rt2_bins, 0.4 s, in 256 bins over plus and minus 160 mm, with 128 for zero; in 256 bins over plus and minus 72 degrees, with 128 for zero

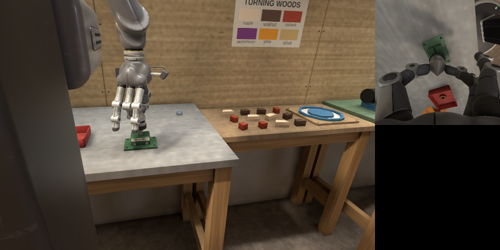R 449 -173 928, 0 0 -100, -88 47 0, 31, tips 0 -29 158, 30 94 176, 0 26 160, -30 95 176. Camera -229 -138 1169, 88 -27 -38, -28 -96 2

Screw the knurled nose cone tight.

0 128 128 127 128 128 145 191 128 116 132 128 128 128 128 144 134 128 128 128
